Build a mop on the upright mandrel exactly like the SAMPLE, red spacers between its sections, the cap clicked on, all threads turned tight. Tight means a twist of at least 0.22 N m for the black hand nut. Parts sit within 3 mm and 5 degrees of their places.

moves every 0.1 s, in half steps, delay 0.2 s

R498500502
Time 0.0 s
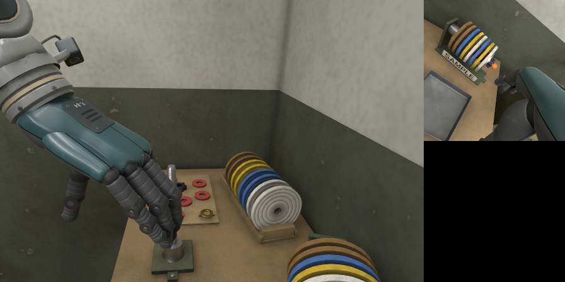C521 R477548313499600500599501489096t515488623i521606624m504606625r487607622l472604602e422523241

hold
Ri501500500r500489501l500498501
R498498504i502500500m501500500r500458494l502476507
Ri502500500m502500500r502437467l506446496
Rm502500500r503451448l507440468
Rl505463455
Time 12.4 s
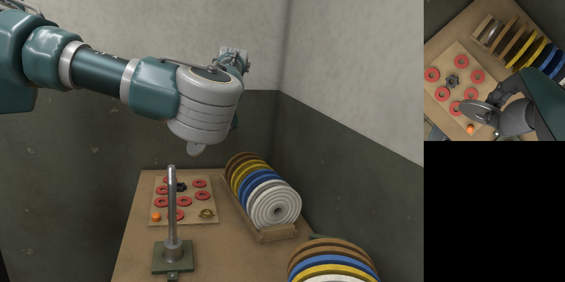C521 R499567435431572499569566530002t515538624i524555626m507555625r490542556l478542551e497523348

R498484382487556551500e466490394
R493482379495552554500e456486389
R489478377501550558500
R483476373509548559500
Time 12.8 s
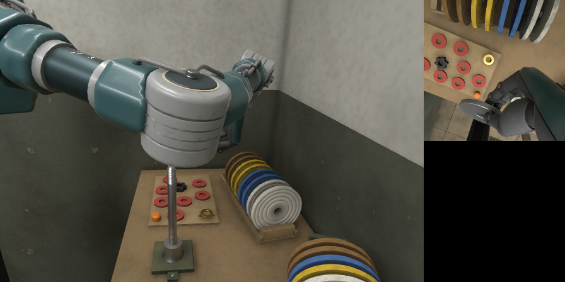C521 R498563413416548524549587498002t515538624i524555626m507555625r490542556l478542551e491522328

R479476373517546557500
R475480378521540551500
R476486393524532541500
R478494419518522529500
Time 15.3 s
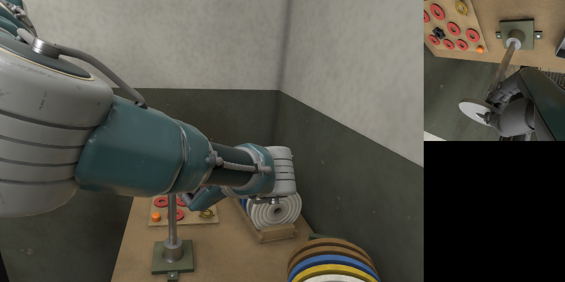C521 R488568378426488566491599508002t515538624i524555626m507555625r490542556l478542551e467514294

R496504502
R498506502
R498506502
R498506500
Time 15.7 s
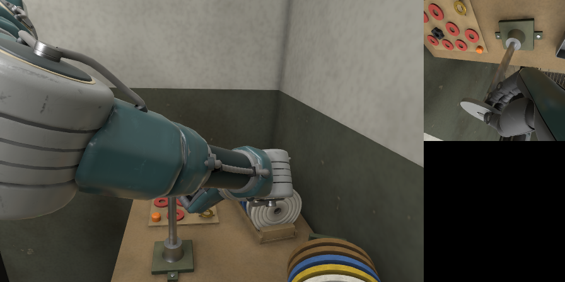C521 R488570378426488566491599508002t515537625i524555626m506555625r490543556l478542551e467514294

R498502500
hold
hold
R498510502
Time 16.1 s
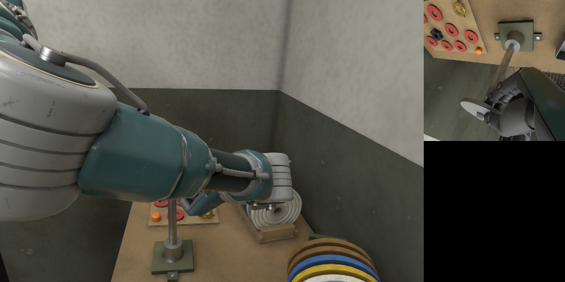C521 R488571378426488566491599508002t515537625i524555626m506555625r490543556l478542551e468515294

R498528502
R498548502
R498562502
R496576502t503526488m500490495
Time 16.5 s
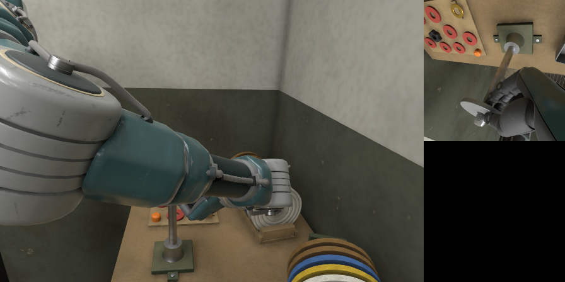C521 R488575378426488566491599508002t515537625i524555626m506555625r490543556l478542551e468516295

R496586500e513540525
R498588500496502496500e515538527
R498584502493502490500
R498574502487500483500
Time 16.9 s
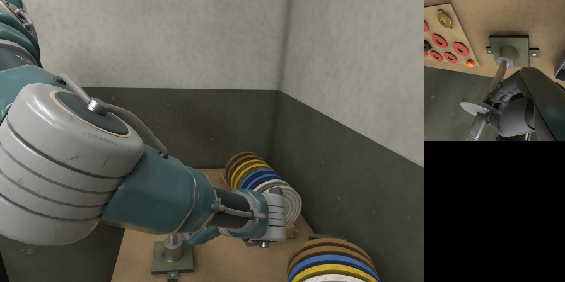C521 R488588378426488566491599508002t515537624i524555626m507555625r490543556l478542551e471524299

R498564502483500481500
R498552502483502481500
R496544502485502483500
R496534504487500485500
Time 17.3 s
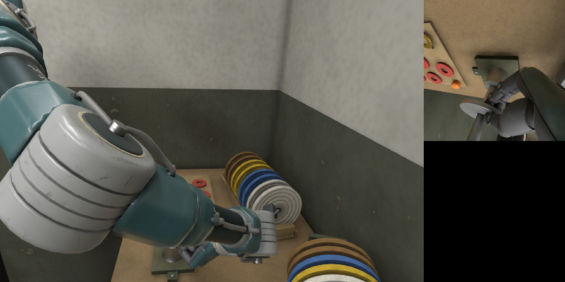C521 R488606378426502567502600499002t515538624i524555626m507555625r490543556l478542551e472529303

R498528504489500487500
R498520504
R496514502
hold
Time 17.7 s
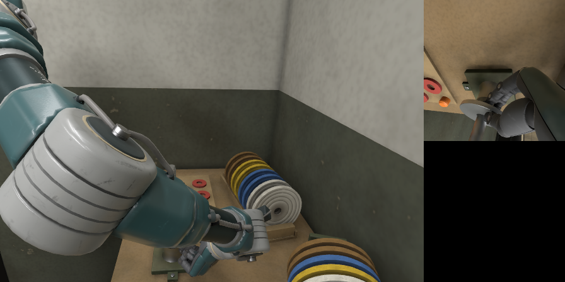C521 R488614378426515566511599490002t515538624i524555626m507555625r490543556l478542551e472530303

R496502502
hold
hold
hold
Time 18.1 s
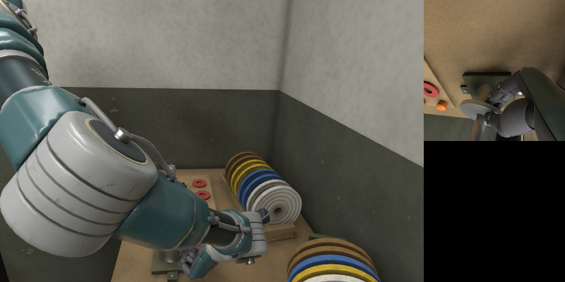C521 R488616378427515566511599490002t515538624i524555626m507555625r490543556l478542551e472531304

Rt502513496i499493498m499494498
R498496502498500498500t500499500i500499500m500499500
R498492500496500496500i500501500m500501500
R500490498492500492500t500499500i499501500
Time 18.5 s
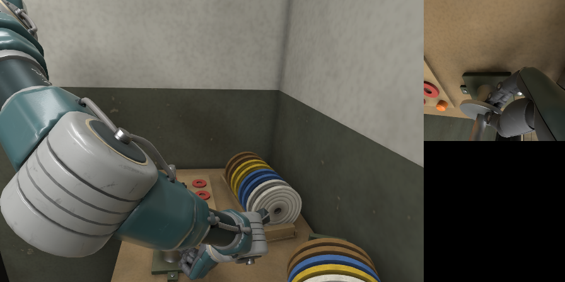C521 R488616378427515566511599490003t515538624i524555626m507556625r490543556l478542551e472531304

R506488494489500485500t500498500i499501499m500501499
R513488487483500481500t500497500i499501499m500501499
R523482479481500477500t500492500i500509499m500507499r500498504l500499503
R530476472479500477500t500489500i500513498m499513499
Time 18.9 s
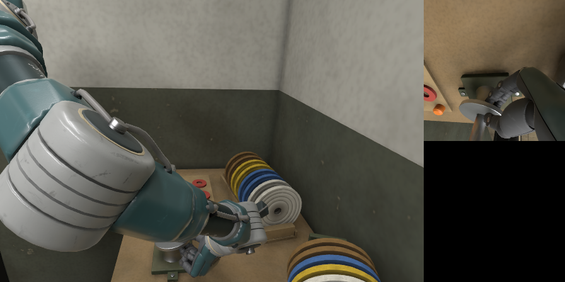C521 R489614377428525565519597484009t515536624i524560626m507560626r490543556l478542551e472528302

R534454468487500485500i500511499m499513499r500498507l501498506
R532434468494500494500i500504500m499504500l500499504
R527420473i500499501m500499501r500500504l500500502
R519422481m500497501r500500502l500500502
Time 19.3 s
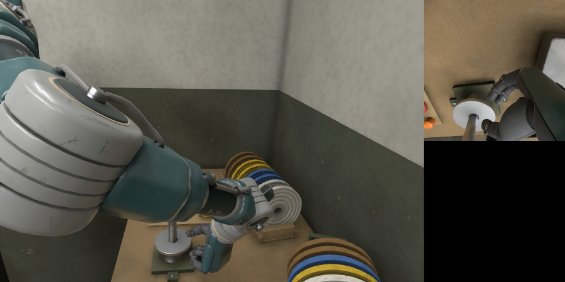C521 R494610372432540561530592473030t515526624i524571625m507572625r490541560l478540554e471521299

R511436489r500500502l501499502
R502458494r500500502l501499502
R500478498
Rl500500501
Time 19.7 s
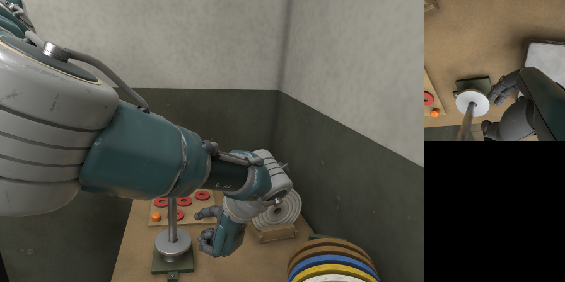C521 R499594368432541561531591473031t514524624i524570626m506570625r490540565l479539558e468514295

hold
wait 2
Rt501496501i500505501m500496498
Rt500485502i497517502m499483486
Rt500473501i496528500m499474467
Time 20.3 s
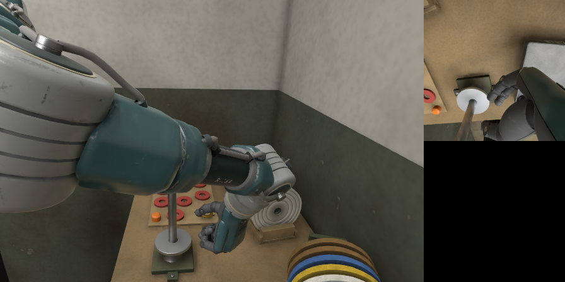C521 R500593367432540561530591473031t514524624i524570626m506570625r490541566l479539560e468513294

Rt500470498i495528497m500481462
Rt501479496i494518496m501492471
Rm501499482
Rt500496499
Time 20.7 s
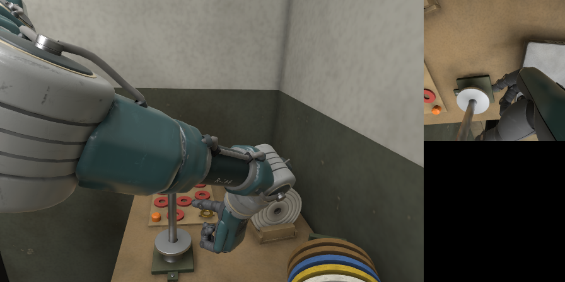C521 R500593367432540561530591473058t515498626i520598626m505545593r490541566l479539560e468513294

Rm500500495
hold
R498498504498496498500t500508501i500497501
R499494518498482494500t500512502i500492502
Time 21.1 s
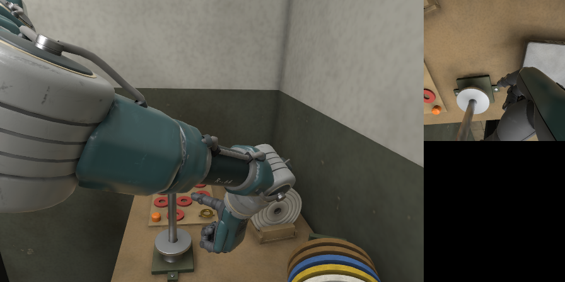C521 R500593367432540561530591473072t515488623i515606624m506544575r490541566l479539560e468513294

R502488540501462486500t500512501i500489502
R508484569503438474500t500512500i500488500e544530546
R513482587506420466500t500510500i500489500e557534565
R519484599512410463500t500511500i500490500e558534573
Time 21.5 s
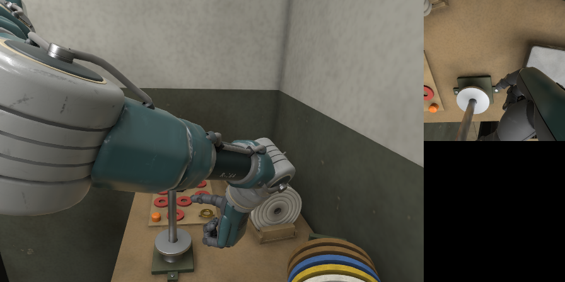C521 R500592370427544552537590477056t515499625i515597626m506544574r490541566l479539560e470516296

R521488601516410461500t500513500i500488500e554530577
R523490601522412459500t500511500i500489500
R527494602524412459500t500509500i500489500
R528498604528414459500t500509500i500488500
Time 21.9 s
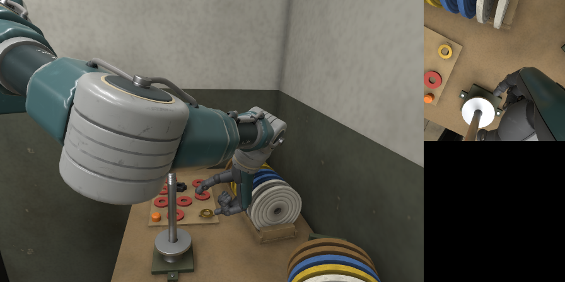C521 R504590388421561510562578514035t515513625i515583626m506544574r490541566l479539560e481522311

R532498606530416458500t500509500i500488500
R532498608532416456500t500509500i500494500
R532496610535418454500t500504500i500495500e521514563
R530492610535420452500t500503499i500495499
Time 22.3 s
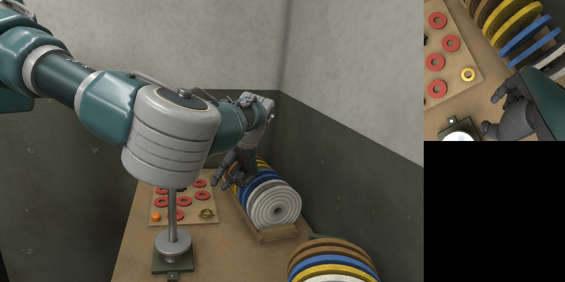C521 R511590407445581482557553563016t515525625i515568626m506544574r490541566l479539560e489527326

R526484610533422448500t501508497i501489497m500500498r500500498l500501498
R520476611531422444500t500501500i499500500m500500501r500499500l501500500
R514472611529426439500i499504501m500500501l500500501
R510476603527436441500i499505501m500500501r500500501l500500501
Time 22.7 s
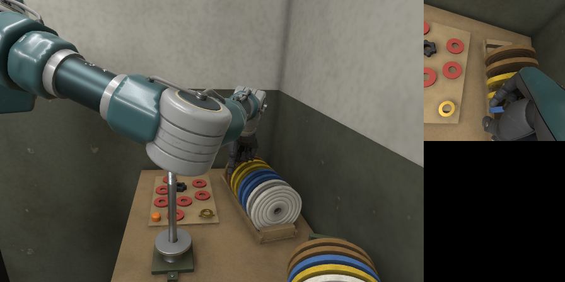C521 R518590427481596480528524593007t515530624i516562625m506544574r490541566l479539559e492530338

R509486589525446447500
R509504559518466463500
R508516530509482480500
R505514510504494492500
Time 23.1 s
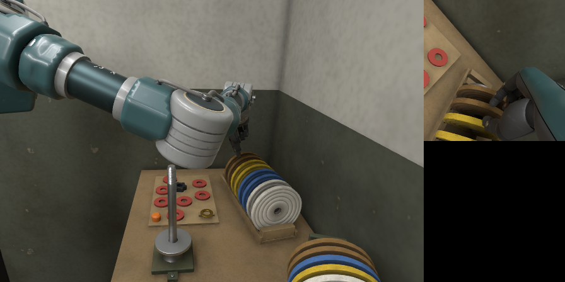C521 R524584451530595504481502598007t515531625i515563625m506544575r490540566l478539560e493533348

hold
hold
hold
R500508502
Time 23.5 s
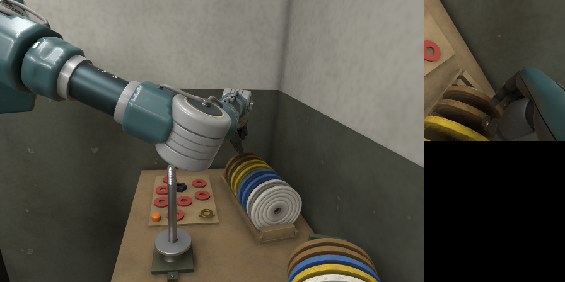C521 R526587456538592511473500596007t515531625i515563625m506544575r490540566l478539560e493535350

R504518502e502500506
R506522502
R508520502500502500500
R508526504
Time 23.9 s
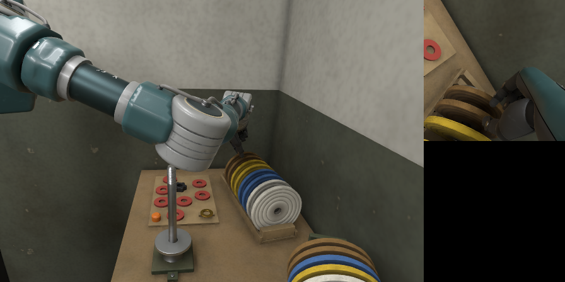C521 R526588456538592511473500596007t515531625i515563625m506544575r490540566l478539560e493535350

R510532505
R510530505
R506520502
R502510500
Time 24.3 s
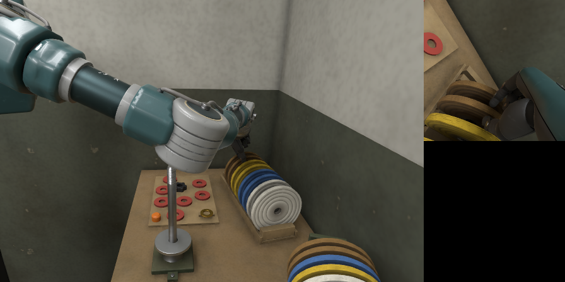C521 R529595456538592511474500597007t515530625i515563625m506544575r490540566l478539560e492537352

hold
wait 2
Rt500506500i501496500
hold
Rt500506500i500496500
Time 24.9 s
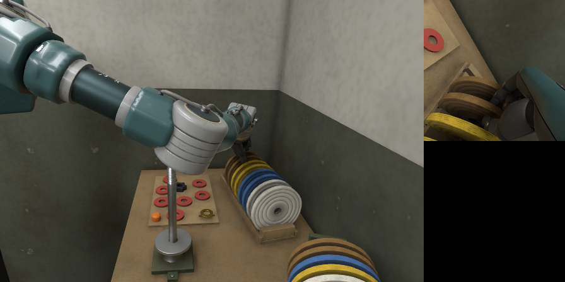C521 R530597456538592511474500597007t515531625i515563625m506544575r490540566l478539560e492538353

Rt500502500i500499500
Rt501509497i501491497m500500499r500500499l501500499
Rt502519493i503482493m500500497r500500497l501500497
Rt503525489i505476489
Rm500500497r500500497l501500497
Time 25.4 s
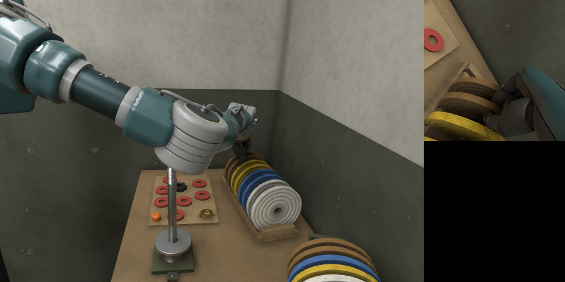C521 R530597456538592511474500597001t515536625i516559625m506544574r490540566l479539559e492538353

R498494502i505476489m500500497r500500497
R498488502m500500497r500500497l500500498
R496478502m500500497r500500497l500500498
R494466500
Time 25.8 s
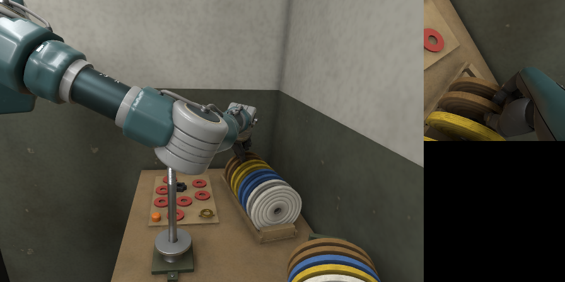C521 R530597456538592511474500597000t515538624i516558625m506544570r490540562l480539556e492538353

R494452500m500500497r500501497l500501498
R496442500
R490430501498500502500m500500497l500501498
R484416503494504504500m500500497r499501499
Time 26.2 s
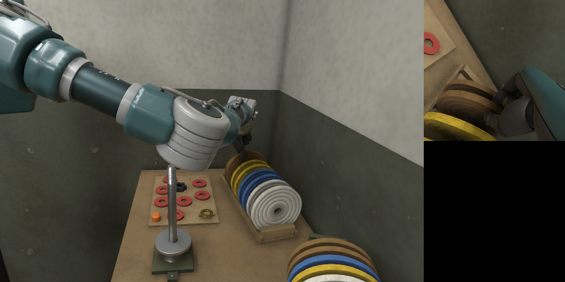C521 R530592457538592511474499597000t515538624i516558625m506544568r491540559l479539554e493536352

R468404506487510511500
R452392507481520519500e521438527
R436388505474534529500t502524490m500501499r500501499l500501499
R428392494468550534500
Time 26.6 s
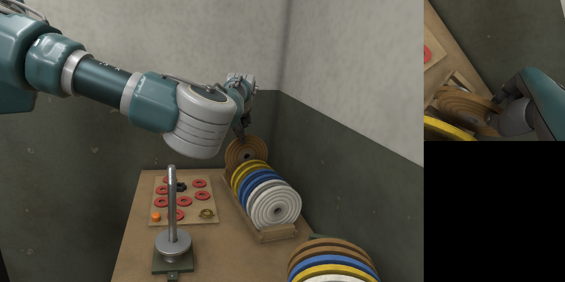C521 R527575457535594506477502597000t515538624i516558625m507544564r490541557l479541552e495529352

R431414480466568538500
R442440463468580538500
R457468446470588536500
R470488434472592535500e503480488
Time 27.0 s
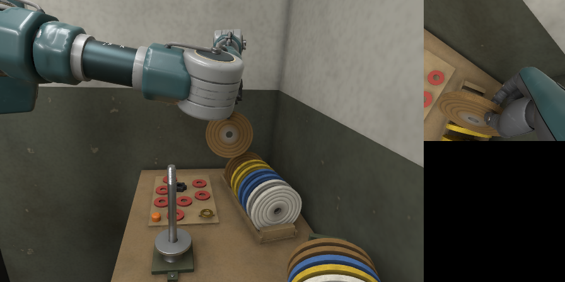C521 R515557456515598484500516599000t515538624i516558625m507545563r490542556l478542551e499516360

R478502425472592533500
R482510417474592535500
R485514411478592537500
R487518403480590541500
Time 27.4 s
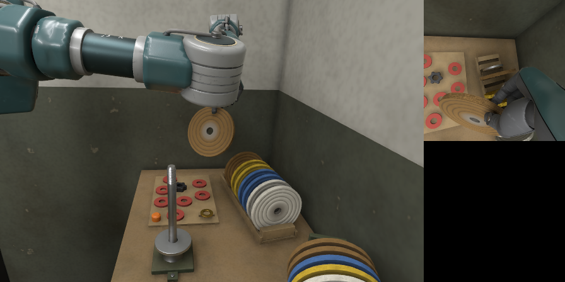C521 R506550444475591468548540578000t515538624i516558625m507545563r490542556l478542551e499512358

R488520395482588545500e483516409
R488516389485586549500e472516390
R486512383489584553500e459514376
R483510375497580560500e443510365
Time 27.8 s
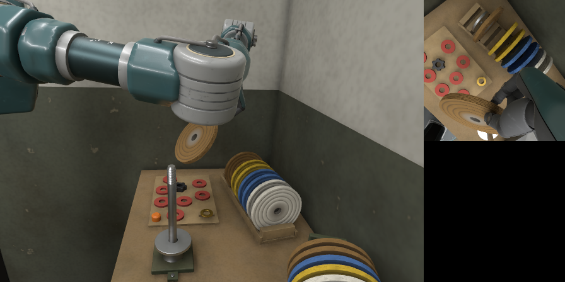C521 R502553426436575484569565531000t515538624i516558625m507545563r490542556l478542551e497515342

R479506369505576564500e424498354
R475502362514570567500
R473500368521562561500
R474504380525550549500
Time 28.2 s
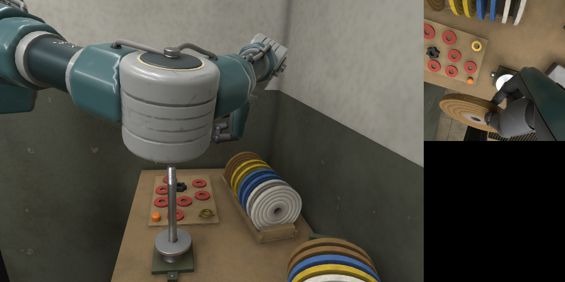C521 R498554400414540531539591491000t514537624i516558625m507545563r490542556l478542551e486516315

R477508409522536535500
R483510441515520521500
R490508469
hold
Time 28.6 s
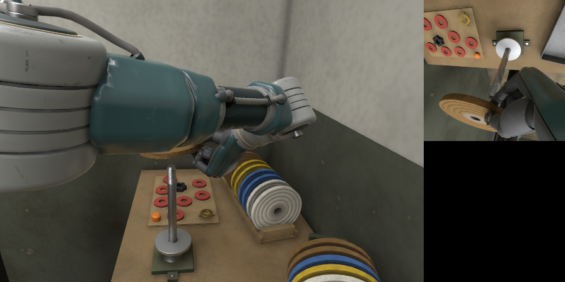C521 R494554377424503565503600498000t514537624i516558625m507545563r490542556l478542551e467509293

hold
hold
R496498500502500500500
hold
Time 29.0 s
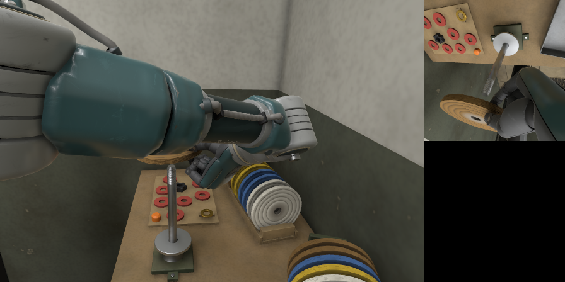C521 R493555373426499567499600501000t514537624i516558625m507545563r490542556l478542551e464507291

hold
R502514502500500502500
R508530502502500502500
R508540500504500504500t505524489r500501500
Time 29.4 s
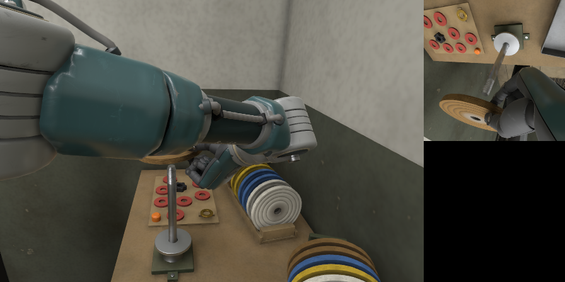C521 R493555373426498567499600502000t514537624i516558625m507545563r490542556l478542551e464507291

R506538500
R500532500
R498524502
R498520500
